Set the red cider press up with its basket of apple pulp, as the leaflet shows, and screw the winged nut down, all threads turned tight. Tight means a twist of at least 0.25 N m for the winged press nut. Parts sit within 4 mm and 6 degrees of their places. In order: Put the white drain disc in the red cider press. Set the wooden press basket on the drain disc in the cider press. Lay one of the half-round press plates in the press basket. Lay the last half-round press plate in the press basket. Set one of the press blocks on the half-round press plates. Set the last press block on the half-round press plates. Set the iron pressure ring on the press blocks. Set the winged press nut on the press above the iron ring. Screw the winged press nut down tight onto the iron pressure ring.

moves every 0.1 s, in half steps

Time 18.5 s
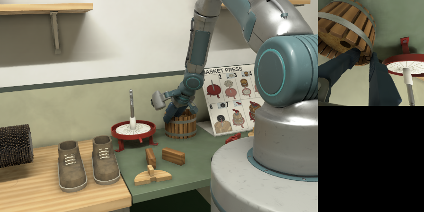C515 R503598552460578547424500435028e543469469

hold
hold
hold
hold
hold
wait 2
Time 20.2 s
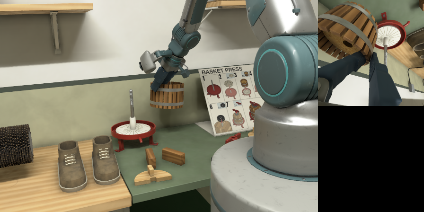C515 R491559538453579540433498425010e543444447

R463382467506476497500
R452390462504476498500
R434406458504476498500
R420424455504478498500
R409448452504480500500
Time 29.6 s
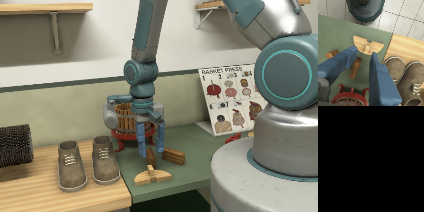C515 R486597463500600500404500472036e515446434

hold
R504510500
R506526497
R508546497498500500500
R508554497
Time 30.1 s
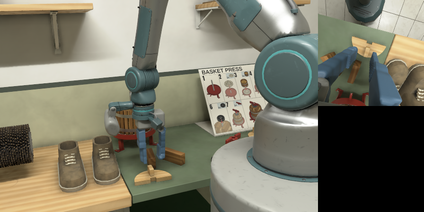C515 R486603463500600499404500472036e513450437

R508552499
R508542499
R508530499
R508520499
R504508500
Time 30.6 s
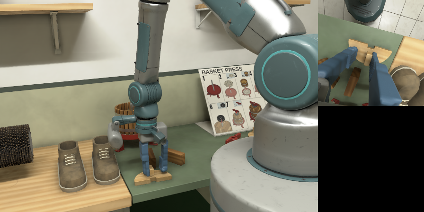C515 R488613463500600499404500472036e509458442

hold
hold
R502498500500500500464
R502498500
hold
hold
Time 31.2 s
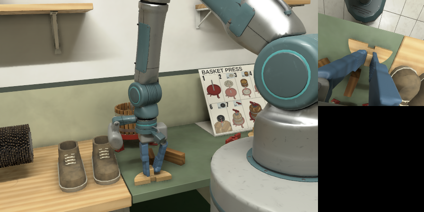C515 R488613464500600499404500472013e509458442

hold
hold
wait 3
R502480500
R500460502
R497432514
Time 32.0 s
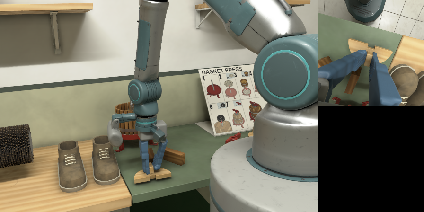C515 R487610464500600499404500472013e510455441

R494412527
R490394539
R486388543
R486386545500502498500
R484386548
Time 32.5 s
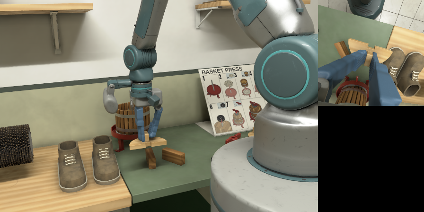C515 R484585473500600499404500472013e521442433

R485388554500502500500
R486394562
R485404572
R483414582
R483428594
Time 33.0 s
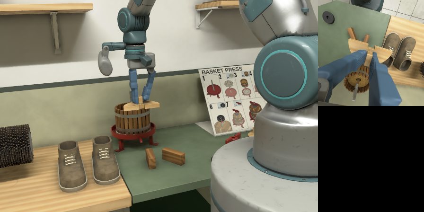C515 R480559490500600499404500473013e527438430

R481442604502502500500
R482460612
R485474616
R484482614
R484480608
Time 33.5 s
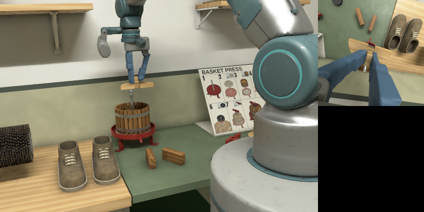C515 R475550518500600499403500474013e524450445

R485472594
R483464582502498502500
R482456566502496502500
R481454556502496500500
R482454542502496500500
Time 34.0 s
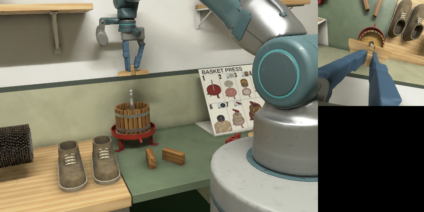C515 R469541539500600499404500472013e519467458

R485462530502496500500
R488482519502496502500
R489508513500496500500
R491546511500494500500
R493578511500494500500
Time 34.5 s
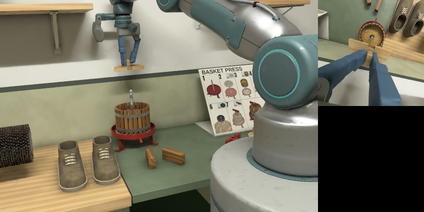C515 R465540545500600500405500468013e515480464

R497598506
R500602502500496502500
R502592500
R502574500
R502548498502500500500
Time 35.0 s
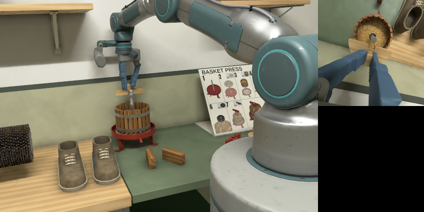C515 R464564546500600499406499465013e514486466

R504530496
R504514496
R504506498
hold
R504498498
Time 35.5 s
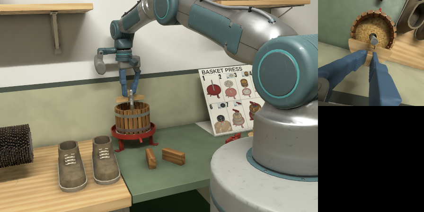C515 R464569546500600500406500465013e514487466

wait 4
R504496496
hold
hold
hold
R504498496
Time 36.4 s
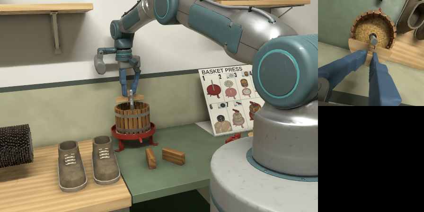C515 R464569546500600500406500465013e514487466

R505500491
R507500487500500502500
R507500485498500502500
R507500487
R507502487
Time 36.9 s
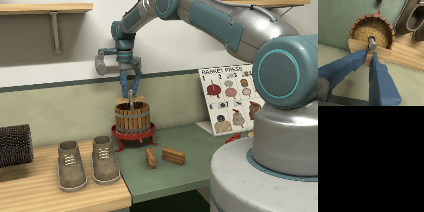C515 R465570544499600499406499466013e514484465

R507504487
R507504489
R507506489
R505506493
R504508496
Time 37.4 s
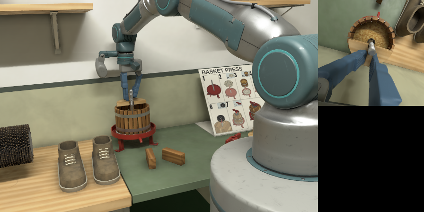C515 R465572542499600499406499465013e515481464

R504508496
R504510496
R504510496
R504510496
R504510498
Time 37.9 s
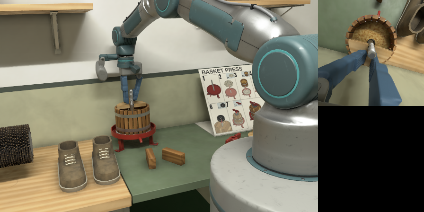C515 R465575542499600499406499465013e514482465

R504510498
R504510498
R502508498
R502508498
R502508498
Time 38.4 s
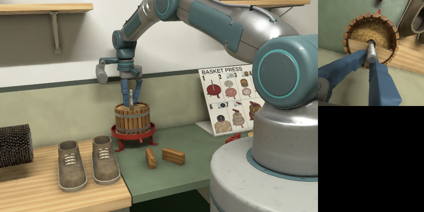C515 R465579542499600499406499465013e514484465

R504508498
R504510498
R504508498
hold
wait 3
R502496500
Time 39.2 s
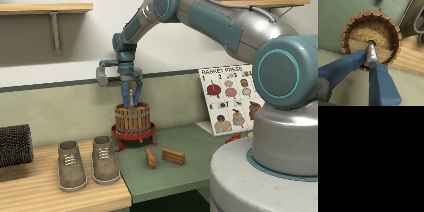C515 R465581542499600499406499465013e514485466

hold
R504498500500500500510
R504498498500500500508
R504496498
hold
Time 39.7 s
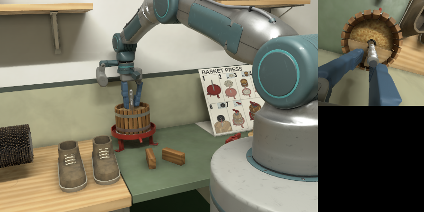C515 R465581543499600499406499465021e514486466

hold
hold
R498484502502500502500
R491468507504500504500
R487452511507500505500
R491448513509500505500
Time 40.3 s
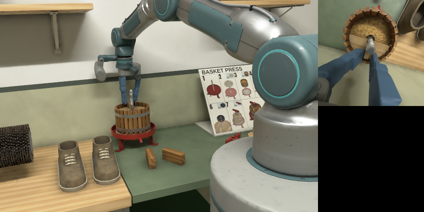C515 R463575545497600502406498465021e514484465

R503448512
R521454508504504502500
R552468501498510500500
R580478495494520497515
R605492488489532493500
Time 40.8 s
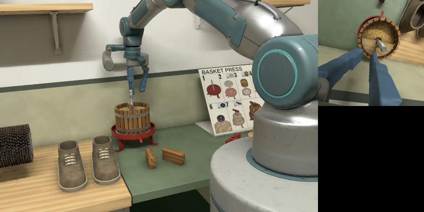C515 R474567546498600502403498475031e519476464

R617498487489546491500
R622504491489560489500
R620506495491570487500
R620512495493576485500
R618510493494578482500
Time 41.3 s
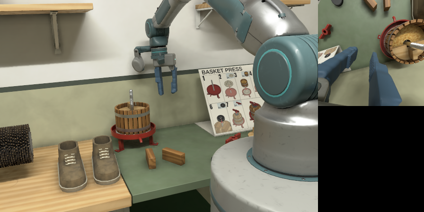C515 R504569544506600493405508531036e531470466

R617510487494578482500
R617508481494578482500
R616508471496576480500
R613508461494574478500
R608506446494572476500
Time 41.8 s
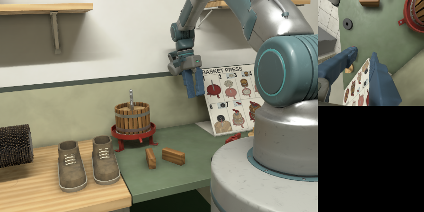C515 R533572538514597481448524582036e543466467

R603506438492570475500
R602508446496572474500
R601514467497574472500
R604522492503574472500
R604528513507574471500
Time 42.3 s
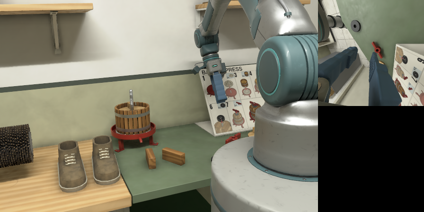C515 R559576530519593469513529595036e554465469

R601532531512574473500
R598534543516572472500
R595538552518568474500
R593538554518560478500
R589540550518550482500
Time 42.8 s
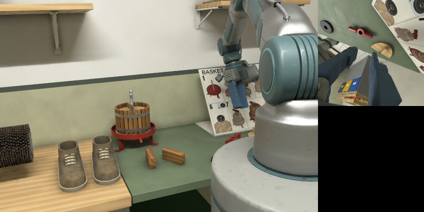C515 R583585543519593469569510572036e567480477

R583540547517540486500
R567538534513528491500
R552534521507518493500
R531526509
R518518500502502498500
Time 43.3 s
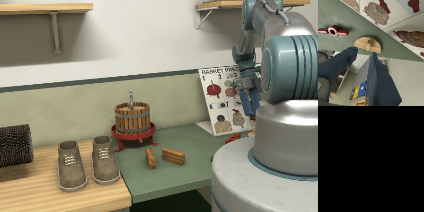C515 R598595549519594471582501557036e575493481

R508510495
R501506494500500500500
hold
hold
R500496496
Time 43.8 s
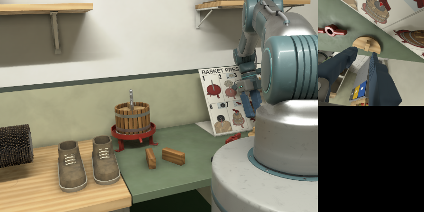C515 R598596549519594471582501557036e576495481

R500496496
hold
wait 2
R494498497
hold
R494496497
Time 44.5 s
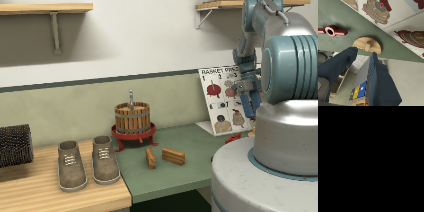C515 R598596549519594471582501557036e576494481

hold
hold
hold
R501510492
R503524488
R504542480502502500500
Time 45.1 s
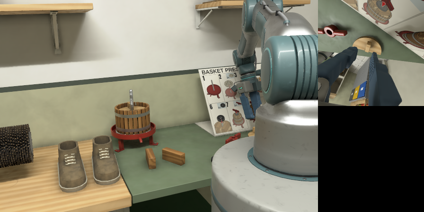C515 R598599548519594471582501557036e576495482

R506548477
R506546477
R504538482500500498500
R501528486
R497518488
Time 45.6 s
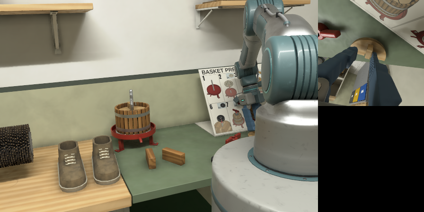C515 R599610544520594471583500556036e577498482

hold
hold
hold
R500498496500500500464
hold
hold
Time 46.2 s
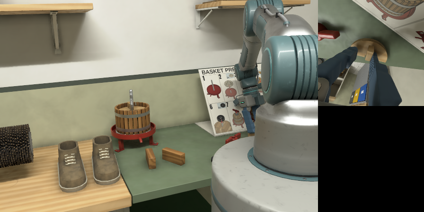C515 R599611543520594472583500556036e577498482

hold
hold
hold
hold
hold
R498480498
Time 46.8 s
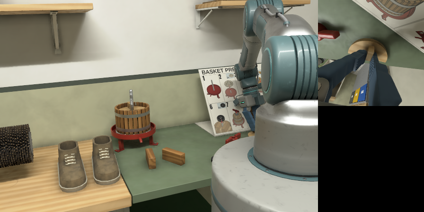C515 R599611543520594472583500556013e577498482

R496462496
R482440496502496502500
R463430493500490504500
R435428492501476506500
R413438490501462508500
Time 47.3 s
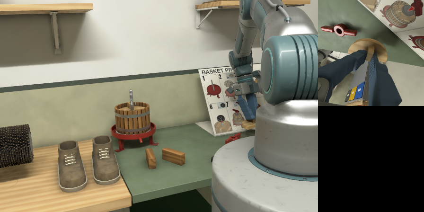C515 R590597542520595475576502566013e573486479

R397450489503444510500
R392460488503432512500
R392466488503424514500
R394468488503422514500
R396468487503422512500
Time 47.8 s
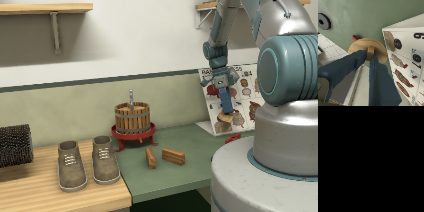C515 R564588540521597491522504597013e558468471

R396468485505422510500
R396466483505422510500
R398464481505420508500
R400460479505420506500
R401460477504420504500
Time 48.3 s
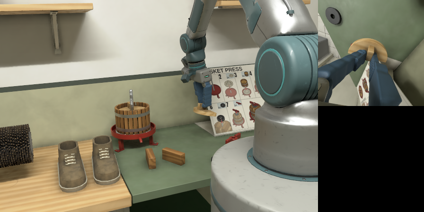C515 R538580536516598509454500589013e546456460

R401458475504422504500
R403456473506422503500
R401456473508422501500
R401460473508420499500
R397466477508422499500
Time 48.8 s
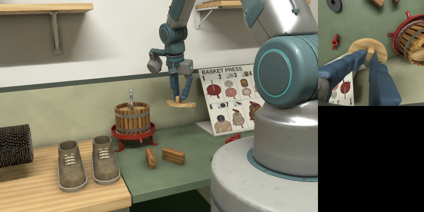C515 R513570530505597522407496538013e538446448

R396470481510422499500
R392474486512422497500
R390480486514426497500
R389486490512438497500
R393494494510452499500
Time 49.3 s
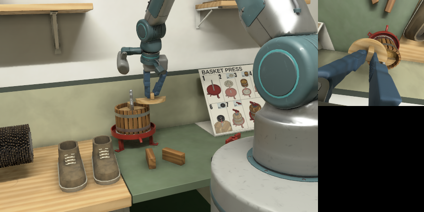C515 R485565526492595531403499477013e530444442

R407500498506470499500
R428504503504482502500
R454506504
R476506504
R492506503500500500500
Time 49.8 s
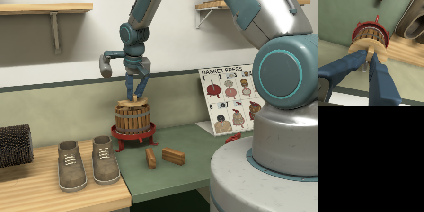C515 R471567527488594532406499466013e523449443

R496504502
hold
hold
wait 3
R506496499
R508496499
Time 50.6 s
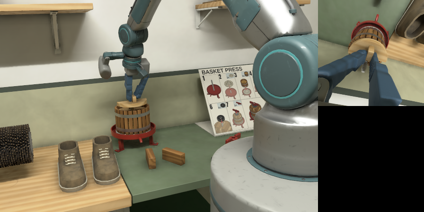C515 R470568528488594532406500466013e522450444

hold
hold
hold
R502498500
R502500504
R503500508498500502500
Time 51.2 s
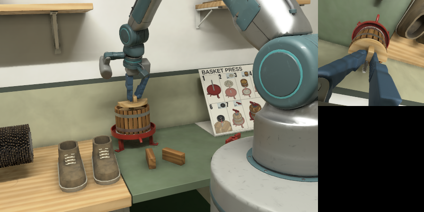C515 R471568528488594532406500466013e522450445

R501502508
R501502508
R501504508
R501504508
R503506506
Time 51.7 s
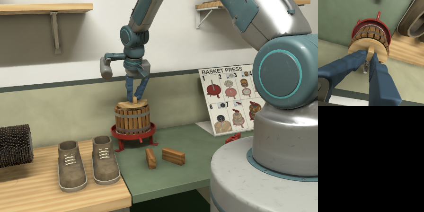C515 R470570531487594531406499466013e522452447

R503506506
R502506504
R504496500
R504492500
hold
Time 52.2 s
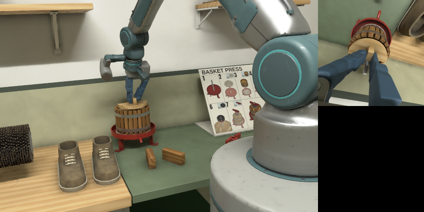C515 R470571531487594531406499466013e522453447

hold
hold
hold
R504496504
R502498504498502502500
R502500504
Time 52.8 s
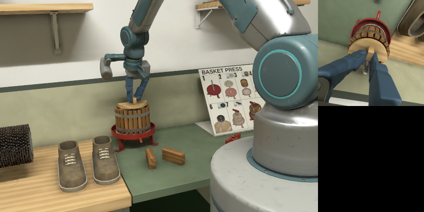C515 R470570531487595530406497466013e522453448

R502504504
R502510504
R502512504
R504496498500500500500
R506490497
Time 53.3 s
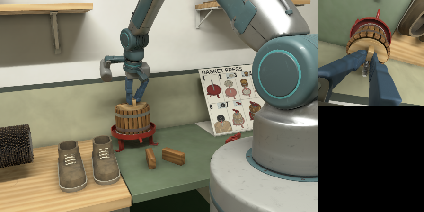C515 R469572532487594530406497466013e521454448

hold
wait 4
R506496499500502500500
R506498497500504498500
R506502497
R506506497
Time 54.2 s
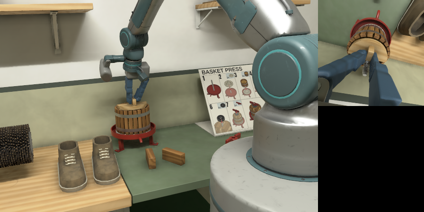C515 R470572532488595530406498467013e521454448

R506510497
R506512499
R506512499
R502496500
R504490500
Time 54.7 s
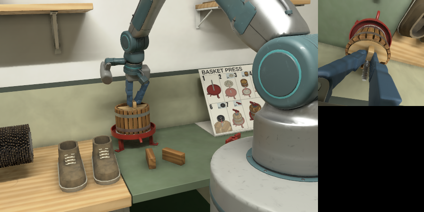C515 R470574532487595530406498467013e521455449

hold
hold
hold
hold
hold
R506496497502500500500
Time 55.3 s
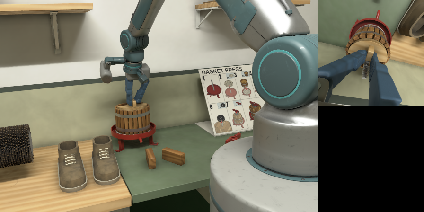C515 R470573532487595530406497467013e521455449

R506498495
R506500495502498500500
R504502496502498500500
R502506498
R502508498
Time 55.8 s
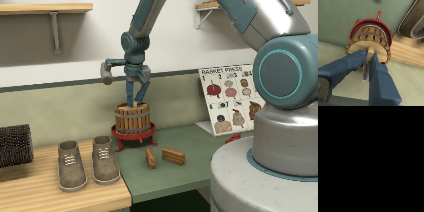C515 R470575531487594531406498466013e521455448

R502508498
R502508498
R502510498
R502510498
R504508498
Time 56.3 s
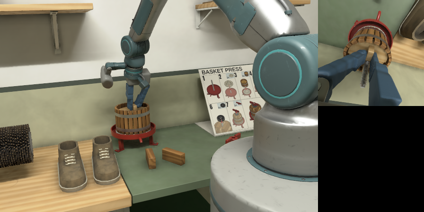C515 R470578531487594531406498466013e520456450

R504508498
hold
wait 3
R502498498500500500510
R502498498500500500508
hold
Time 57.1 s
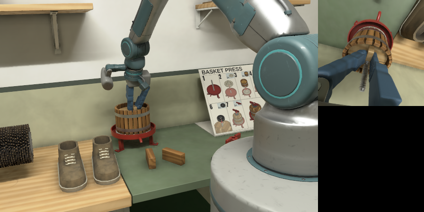C515 R470579531487594531406498466013e520457450

hold
hold
hold
R498480496502500502500
R493464495504500504500
R493450495504498504500
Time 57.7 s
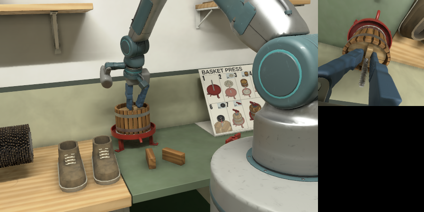C515 R469576531486594532406497466021e520455448

R497450492504498504500
R503462488
R512482473498500502500
R521506450494500503500
R525522425493502507525
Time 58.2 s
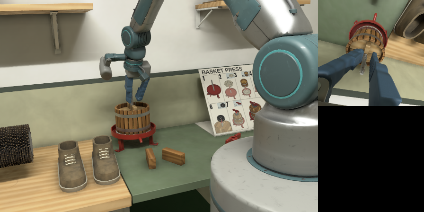C515 R470570525483593532406495465021e523449444

R512532409495506516500
R495534400502512526500
R493540398511518527500
R501544400518522524500
R515546404523522514500
